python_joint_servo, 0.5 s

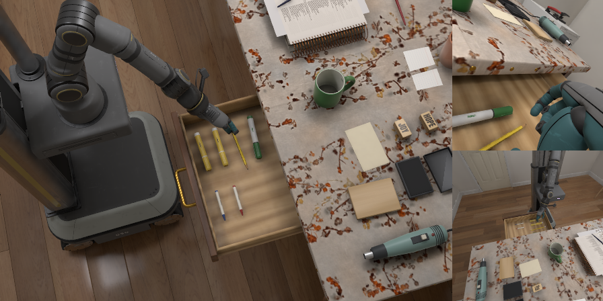R joints 3 14 -18 135 -121 16 161, 436 -181 745, 24 2 -97, 50 -86 10, 29, tips 13 10 91, 13 68 92, 5 36 63. Torso joints 390. Camera 307 -861 2372, 6 35 -94, 96 -27 -4
arm.servo_j([0.050, 0.239, -0.318, 2.352, -2.108, 0.285, 2.812])
arm.gripper.move(0.029)
arm.move_thumb(0.013, 0.010, 0.091)
arm.move_index(0.013, 0.068, 0.092)
arm.move_middle(0.005, 0.036, 0.063)
torso.move(0.390)

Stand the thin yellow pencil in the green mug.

arm.servo_j([0.770, 0.308, 0.307, 2.314, -2.900, 0.227, 3.012])
arm.gripper.move(0.010)
arm.move_thumb(0.014, 0.021, 0.090)
arm.move_index(0.015, 0.054, 0.090)
arm.move_middle(0.005, 0.036, 0.062)
